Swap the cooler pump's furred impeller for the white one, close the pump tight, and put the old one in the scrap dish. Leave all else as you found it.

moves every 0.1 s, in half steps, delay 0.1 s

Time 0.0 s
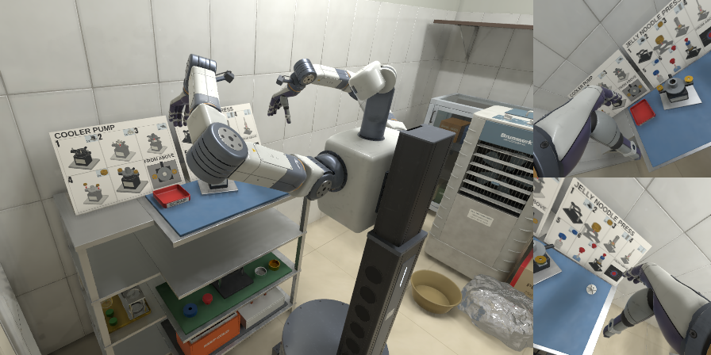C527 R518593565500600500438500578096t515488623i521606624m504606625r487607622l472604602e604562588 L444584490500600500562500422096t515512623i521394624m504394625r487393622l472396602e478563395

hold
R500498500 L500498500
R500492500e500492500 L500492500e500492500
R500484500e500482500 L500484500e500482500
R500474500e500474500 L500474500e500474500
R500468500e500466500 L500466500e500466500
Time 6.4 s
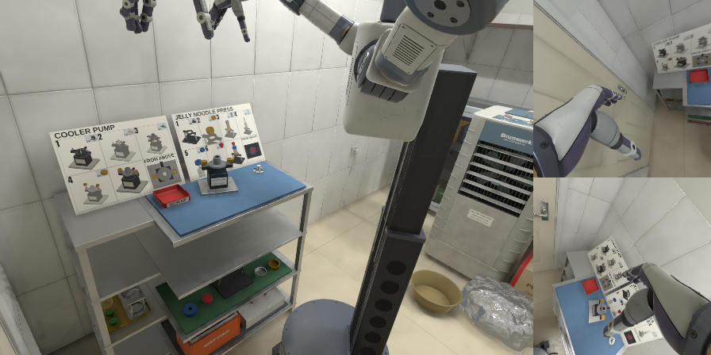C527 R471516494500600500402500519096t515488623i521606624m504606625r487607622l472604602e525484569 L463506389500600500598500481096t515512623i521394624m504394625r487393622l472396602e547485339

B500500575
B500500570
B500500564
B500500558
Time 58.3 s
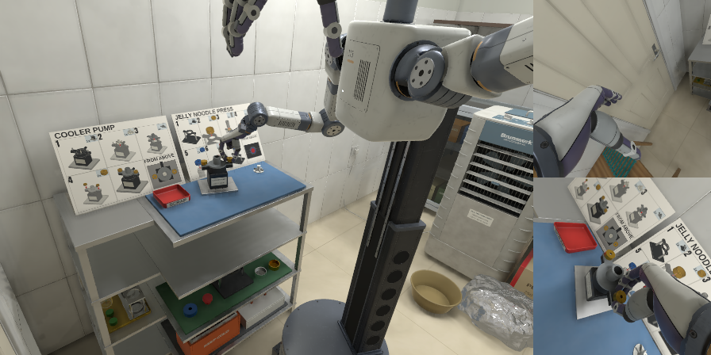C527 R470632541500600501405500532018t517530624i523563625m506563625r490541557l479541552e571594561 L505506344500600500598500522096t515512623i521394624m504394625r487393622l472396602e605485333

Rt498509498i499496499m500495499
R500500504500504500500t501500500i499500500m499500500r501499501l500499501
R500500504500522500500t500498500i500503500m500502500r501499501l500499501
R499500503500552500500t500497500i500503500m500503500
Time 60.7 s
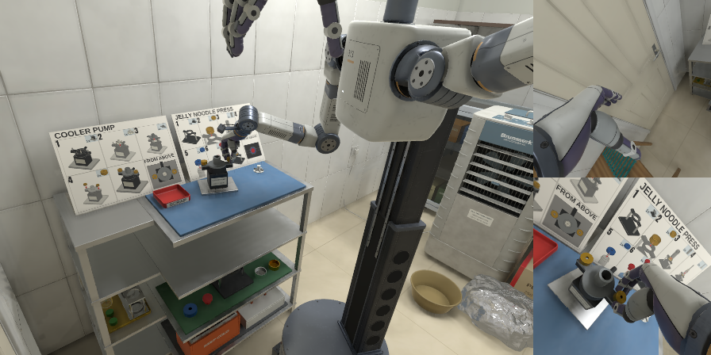C527 R470632541501600501432500574018t517530624i523562625m506563624r490542558l479541553e565603543 L505506344500600500598500522096t515512623i521394624m504394625r487393622l472396602e605485333

R500494504498426501500
R500494504499462503500
Rt498517495r500501499l500500499
hold
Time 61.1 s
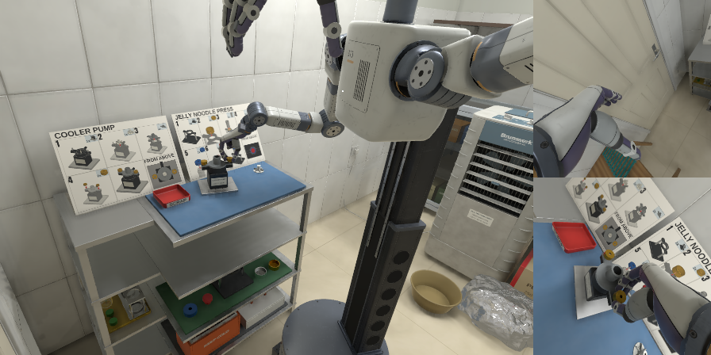C527 R470632541500600500405500532018t518530624i524563625m506563624r490542556l478542551e571595561 L504506344500600500598500522096t515512623i521394624m504394625r487393622l472396602e605485333

R499494503500500500500
hold
R498496504t497515494
Rt498511496i499494498m500495498
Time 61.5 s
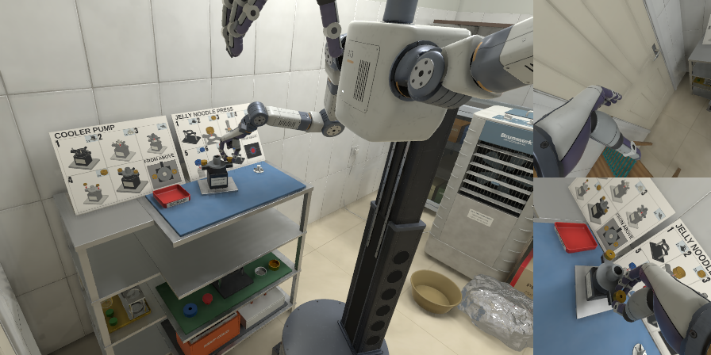C527 R470632541500600501405500531018t517531624i524564625m506564625r490543556l478542551e571594561 L504506344500600500598500522096t515512623i521394624m504394625r487393622l472396602e605485333

R498498504501504502500t499504499i500498499m500498499
R498500504501512502500t500499500i500501500m500501500
R499500503500536500500t500497500i500504500m500504500
R499502503500564500500
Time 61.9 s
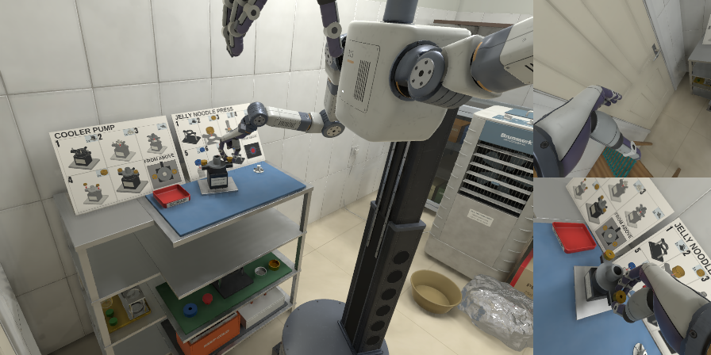C527 R470632541500600501406500534020t517529624i524564625m506564625r490543556l478542551e571595560 L505506344500600500598500522096t515512623i521394624m504394625r487393622l472396602e605485333

R498502501500584500500m500502500
R498500497500596500500e448542388
R497500495500598500500e432526411
R496500498500600500500e421516427
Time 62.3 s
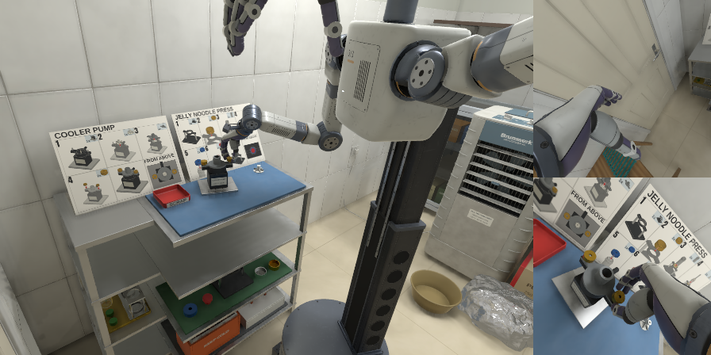C527 R470632541500600500437500577026t517526624i524567625m506567625r490543556l478542551e565604541 L505506344500600500598500522096t515512623i521394624m504394625r487393622l472396602e605485333

R498500501502602499500r500499502l500499501
R498500501502600499500
R497498499500596500500l500500501e417494396
R497498499500586500500t498499501i500497501m500496501r500498509l501498508e423484378
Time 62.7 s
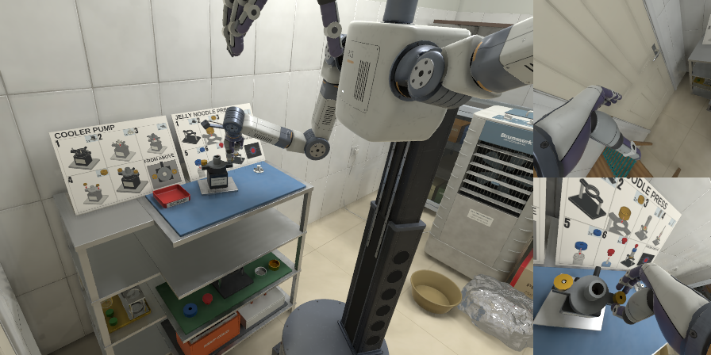C527 R470632541500600500501500600026t517526624i524567625m506567625r490542557l478541551e549606524 L505506344500600500598500522096t515512623i521394624m504394625r487393622l472396602e605485333

R499500498501558497500e446482404
R501502497501522497500t499500500i500499500m500500501
R501500502502476499500t500507499i500498499m500498499r500500501e521508525
R501500502500438500500t501514496i499495498m500495497r500500498l500501498
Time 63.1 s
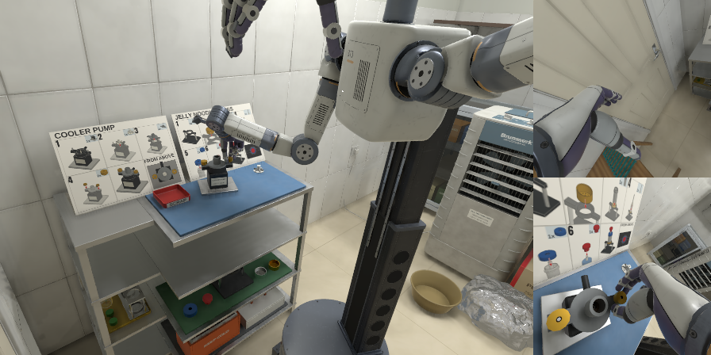C527 R469632541500600500541500591025t515525625i524565626m506565626r490540566l479539559e539604507 L504506344500600500598500522096t515512623i521394624m504394625r487393622l472396602e605485333

R504500502500414500500t501520494i499492497m500491496r500500497l501500497e577518572
R503498501500402500500t501517495i499494498m500493497r500500497l501501497
R501496502500398500500t500518494i499494498m500493497r500500497l501501498e585500612
R502496503500398500500r500500497l501501498e577486633
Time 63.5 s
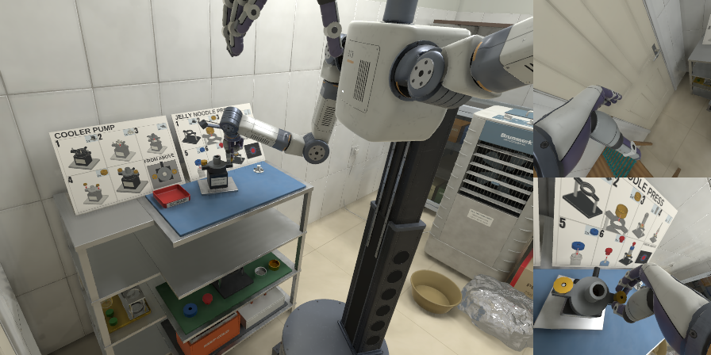C527 R469632541501600500489500599018t517530624i523562624m506563624r490540563l479539556e552607520 L505506344500600500598500522096t515512623i521394624m504394625r487393622l472396602e605485333

R502496503498396501500r500500497l500500498
R502498503498396501500t499517494r500500497l500500498e564460627
R502496503498400501500
R500496504498412501500t498516495r499501498l500501498
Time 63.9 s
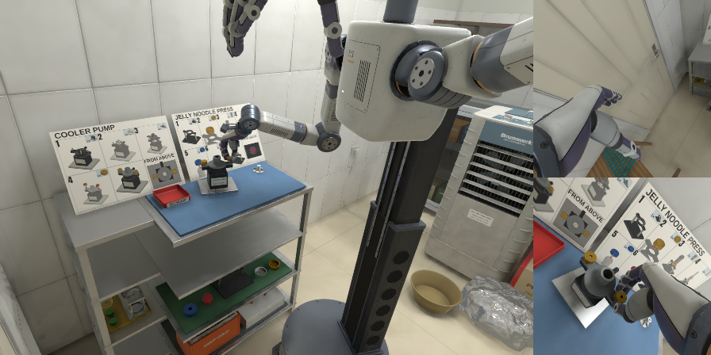C527 R470632541501600501426500568018t517530623i523563624m506564625r491540560l479540554e566602545 L505506344500600500598500522096t515512623i521394624m504394625r487393622l472396602e605485333

R500496504499444503500
hold
Rr500501498l500501499
hold
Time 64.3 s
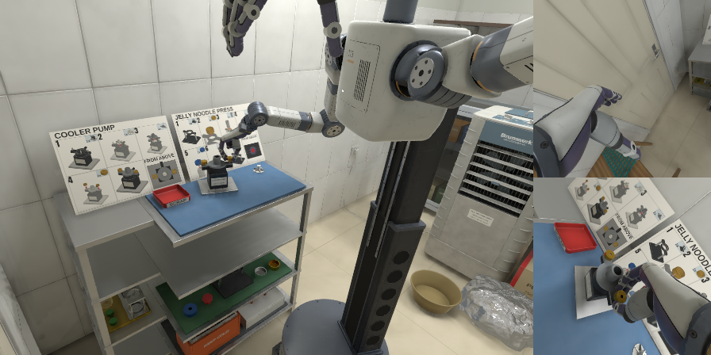C527 R470632541500600501405500531018t516531623i523563624m506564625r490541558l479541552e571595561 L505506344500600500598500522096t515512623i521394624m504394625r487393622l472396602e605485333

hold
R499482506r500502499
R502466506500502500500
R514458510500514500500
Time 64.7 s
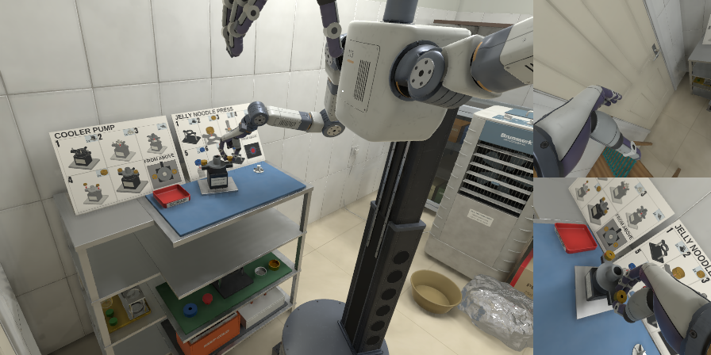C527 R470631541500600501405500531018t516531623i523563624m506565625r490542556l478542551e571594561 L505506344500600500598500522096t515512623i521394624m504394625r487393622l472396602e605485333

R531464511500526500500
R546484516500534500500e531508478
R551508517500536500500e542508473
R548530517500538500500
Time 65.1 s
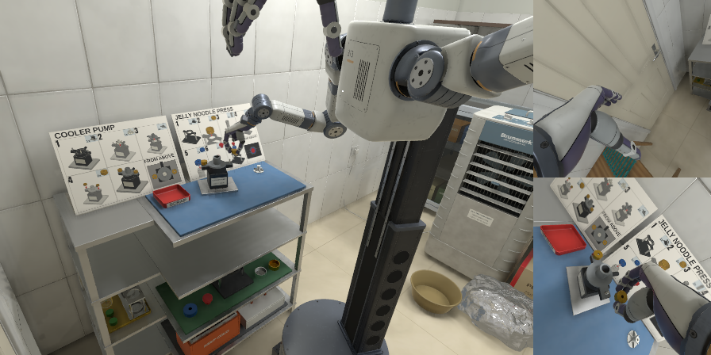C527 R475624543500600501411499545018t514531623i523563624m506565625r490543556l478542551e574595559 L505506344500600500598500522096t515512623i521394624m504394625r487393622l472396602e605485333

R540544515500538500500
R531554511500538500500
R523560509500536500500
R516562506500536500500
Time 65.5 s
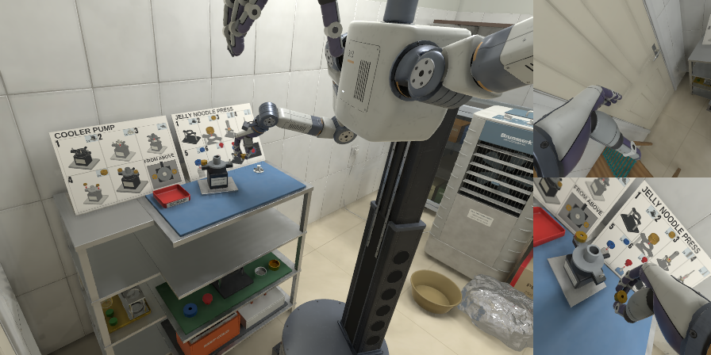C527 R484632546500600500426499567018t514531623i523563624m506565625r490543556l478542551e582598550 L505506344500600500598500522096t515512623i521394624m504394625r487393622l472396602e605485333

R512564504501536497500e497516454
R507564500502536499500t502515495i499493498m500491496e485512476
R504564502500538500500e480510487
R504564502500538500500e475508494
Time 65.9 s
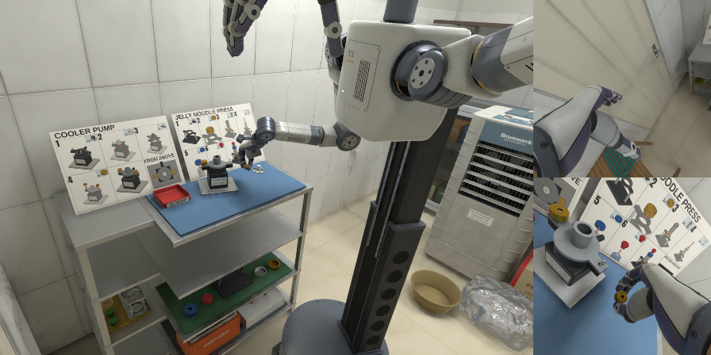C527 R487645547500600500445500584018t514531623i523563624m506565625r490543556l478542551e583601541 L505506344500600500598500522096t515512623i521394624m504394625r487393622l472396602e605485333

R501560502500534500500e472508489
R500552500500524500500e478508488
R500540500500514500500e485504498
R502524499e492500505
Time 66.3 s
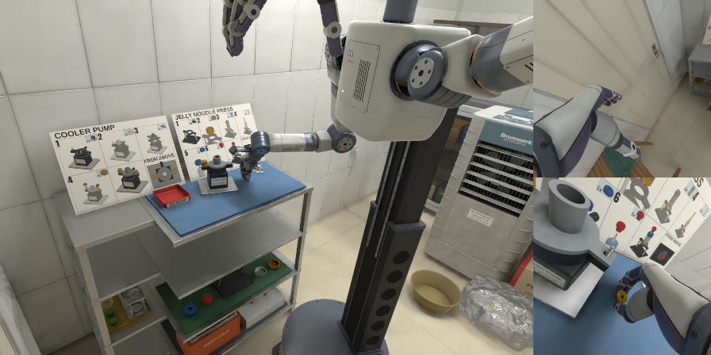C527 R487657547500600500466500594018t515531623i523563624m506565624r490543556l478542551e578603539 L505506344500600500598500522096t515512623i521394624m504394625r487393622l472396602e605485333

R501512502t502512497i499495499m499493498e496498505
R500506500t501504499i500498499m500498499e498500501
R500504500t500499500i500501500m500501500
Rt499497500i500503500m501503500
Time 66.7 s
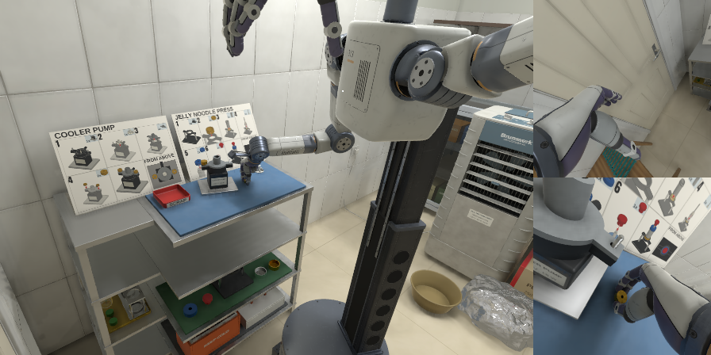C527 R487661548500600500468500595019t515530624i524563625m506565625r490543556l478542551e577603540 L505506344500600500598500522096t515512623i521394624m504394625r487393622l472396602e605485333

Rt500497500i500503500m500503500
hold
Rt500498500
hold
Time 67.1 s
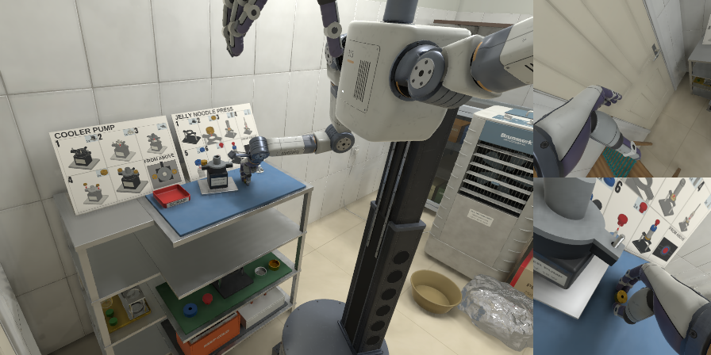C527 R487661547500600500468500595025t515528623i524567624m506569625r490543556l478542551e577603540 L505506344500600500598500522096t515512623i521394624m504394625r487393622l472396602e605485333

Rt500498500
hold
R501502497t500498500
hold
Rm500499500
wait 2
R500484500
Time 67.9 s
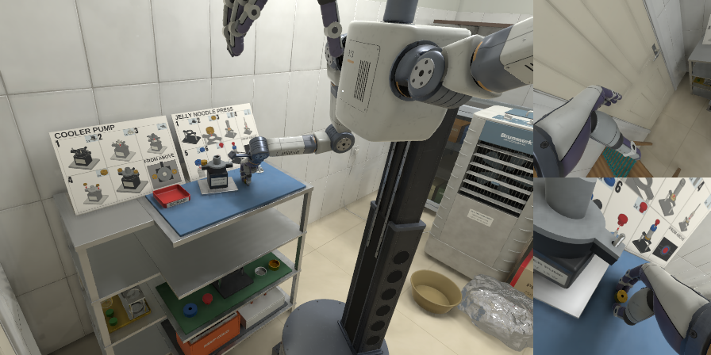C527 R487661547500600500468500595026t515527623i524567624m506569625r490543556l478542551e577603540 L505506344500600500598500522096t515512623i521394624m504394625r487393622l472396602e605485333

R499464498500502500500
R497436499500512500500
R496418498500522500500r500499502l500499501
R485400495500530500500t500499501i500502501m500501500r500498504l500498503e456512478
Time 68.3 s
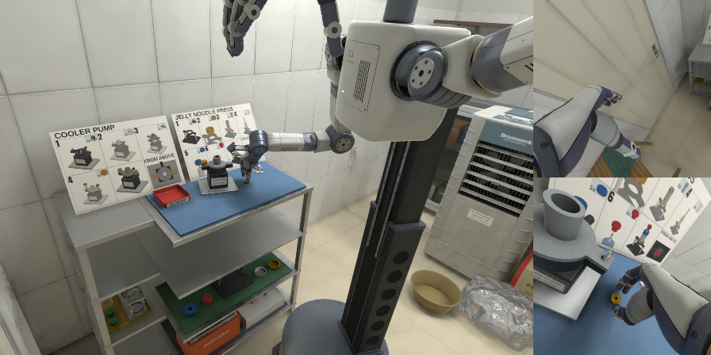C527 R487652547500600500473500596027t515526623i524567624m506568625r490543556l478542551e577603539 L505506344500600500598500522096t515512623i521394624m504394625r487393622l472396602e605485333

R473396491500532500500r500497505l501497504e430514476
R453402485500534500500t500499501i500502501r500499506l501499505e401512468
R437410479499536498500i500501500m500501500e380510441
R419430473501536497500i500501500r500500503l500500503e369502394
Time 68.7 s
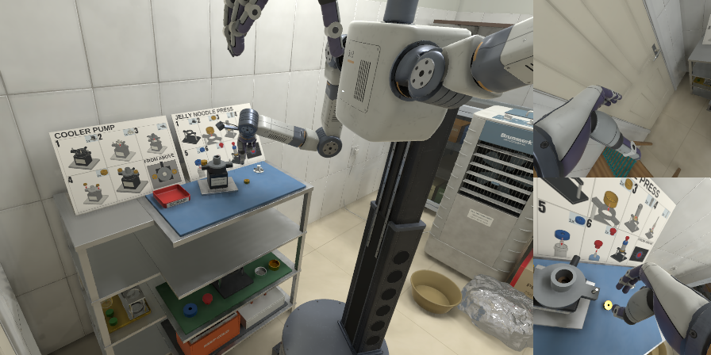C527 R480632545499600500496500600029t514525624i524569626m506569625r490541562l479539556e564606534 L505506344500600500598500522096t515512623i521394624m504394625r487393622l472396602e605485333

R406448467502536499500t501499500r500500502e366488367
R399466460502536499500r500500502l500500502e367468380
R396478459500534500500r500500502e373454412
R402492465500532500500
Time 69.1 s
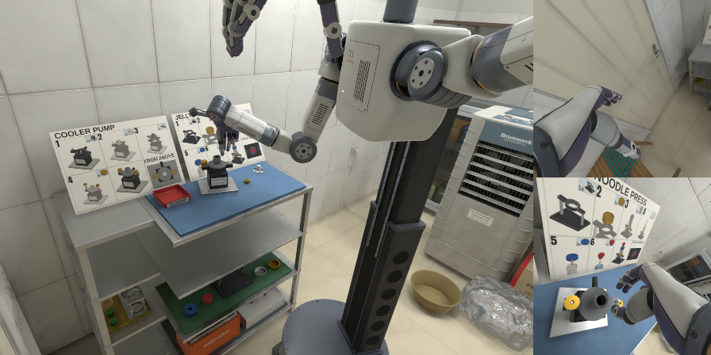C527 R461622538501600500521500598031t515524624i524570625m506570625r490541565l478539559e537604511 L505506344500600500598500522096t515512623i521394624m504394625r487393622l472396602e605485333

R416506473500526500500
R439514482501520502500e437464490
R463518486501514502500e462478503
R484514494
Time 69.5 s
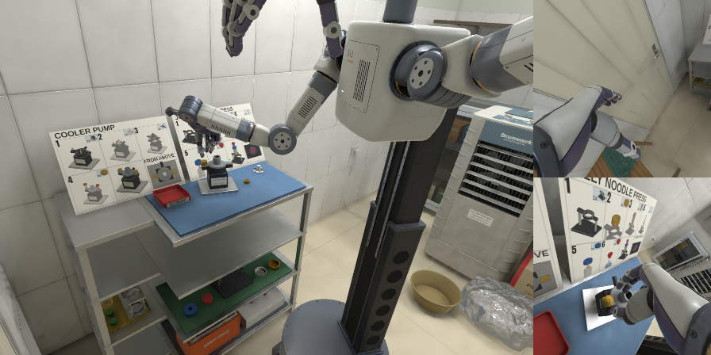C527 R446623533501600500538500593031t515524624i524570625m506570625r490541566l479539559e518594503 L504506344500600500598500522096t515512623i521394624m504394625r487393622l472396602e605485333

hold
R500500500
hold
hold
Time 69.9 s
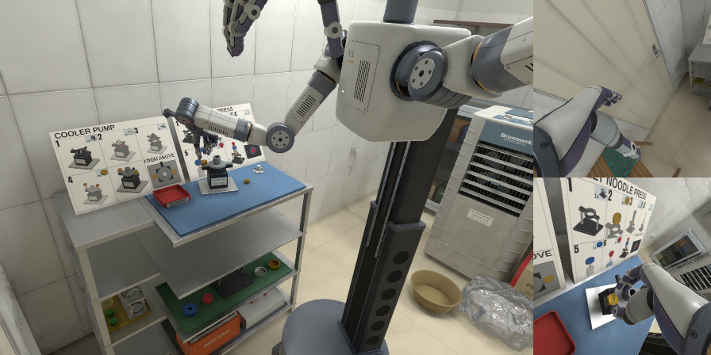C527 R445624532500600500539500592031t515524624i524570625m506570625r490541566l479539559e516593504 L505506344500600500598500522096t515512623i521394624m504394625r487393622l472396602e605485333

R501510502
R502522503500502500500e505504511
R504530502e506506513
R501530502
R499528498
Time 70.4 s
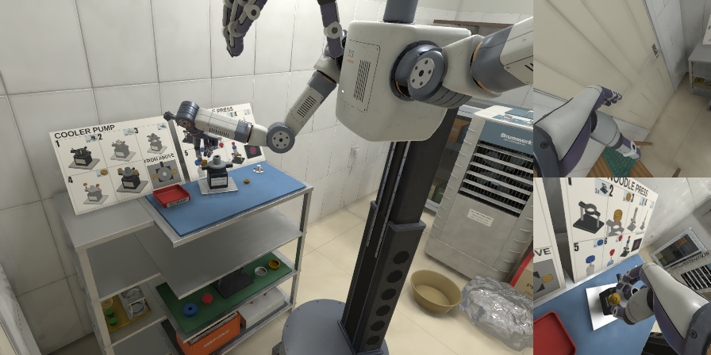C527 R445628532500600500540499592031t515524624i524570625m506570625r490541566l479539559e517593505 L505506344500600500598500522096t515512623i521394624m504394625r487393622l472396602e605485333

R499522498t500505500i500495500m500496500e504502510
R500514500
R501508502t500505500i500495500m500496500
Rt500501500i500499500m500501500
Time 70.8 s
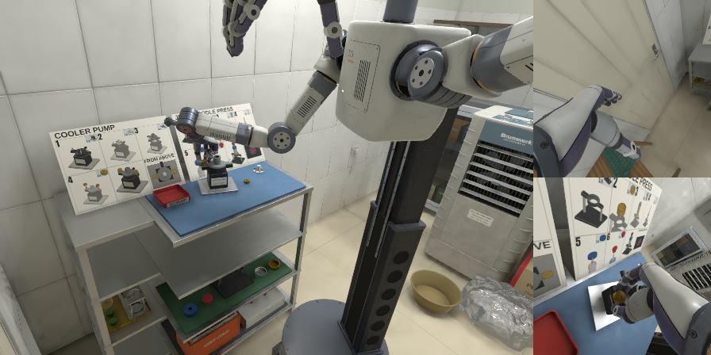C527 R445633532500600500540500592024t515527624i524566625m506567625r490541566l479539559e517594507 L505506344500600500598500522096t515512623i521394624m504394625r487393622l472396602e605485333

R500502500500494500500t500506498i499497499m500498499r500500499l500500499
R500500500500462500500t501514496i499493498m500494498r500500497l500500497
R501500502500426500500t501516495i499492498m500492498l501500497
R503500501500400500500t501511497i499494498m500495499r500500497
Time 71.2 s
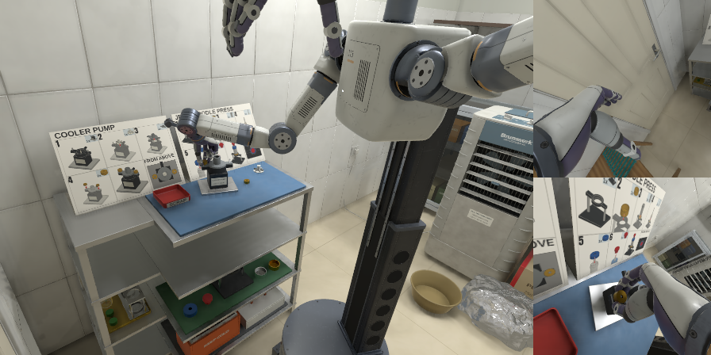C527 R445633532500600500531500595019t516530624i523564625m506565624r490541565l478539558e519595508 L505506344500600500598500522096t515512623i521394624m504394625r487393622l472396602e605485333

R502498503500386500500t501514496i499494498r500500497l501501498e588540586
R502498503500382500500t501516496i499493498m500495498l501500498e584526625
R501500502500382500500t500518494i499492497m500494497r500500497l500500498e575508637
R501500502498380501500r500500497l500500498
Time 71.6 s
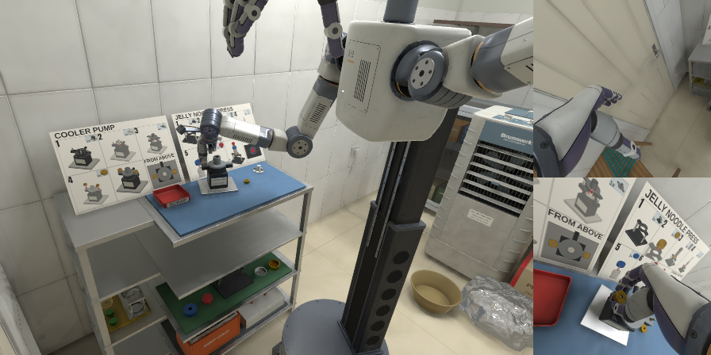C527 R445633532501600501458500591018t517530624i524563625m506564624r490541561l479540555e536603524 L505506344500600500598500522096t515512623i521394624m504394625r487393622l472396602e605485333

R502500503498380501500l500500498
R502498503498386501500r500501497l500501498
R499498503498404501500t500512496i499493498m499495498r500501499e519452616
R499498503498472501500t500504499i500497499m500498499r500500501l500500501
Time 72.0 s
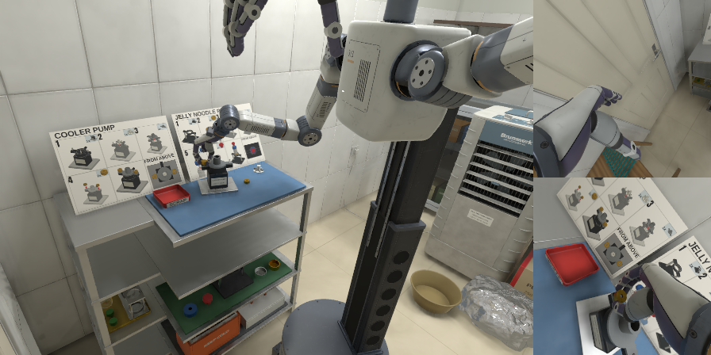C527 R445633532500600501405500531018t516531623i524564625m507565624r490541558l479540553e547599550 L505506344500600500598500522096t515512623i521394624m504394625r487393622l472396602e605485333

R499500503498546501500t500498500i500501500m500501500
R497500499498596501500t500497500i500502500m501503500
R497500499500614500500t500498500
R498500497500620500500m500501500e441520381
